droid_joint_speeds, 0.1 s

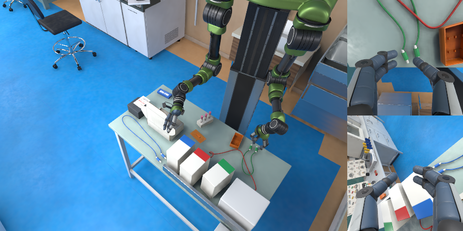R joints 8 -11 114 62 -36 93, 597 -221 1153, 78 0 -63, -50 -61 -62, 30, tips 0 -24 145, 12 24 147, -12 23 147. L joints 20 -24 112 31 -107 54, 286 240 947, 8 5 -100, -32 -94 -7, 30, tips 0 24 145, 12 -23 146, -12 -24 147. Torso joints 841. Base. Camera 1249 206 2206, -55 -33 -77, -51 86 0

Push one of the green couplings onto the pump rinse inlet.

[0.00, 0.00, 0.00, 0.00, 0.00, 0.00, 0.76, 0.000, 0.000, 0.000, 0.000, 0.000, 0.000, 0.000, 0.000, 0.000, 0.12, 0.01, -0.15, 0.06, 0.23, 0.40, 0.76, 0.000, 0.000, 0.000, 0.000, 0.000, 0.000, 0.000, 0.000, 0.000, 0.000, 0.000, 0.000, 0.00]
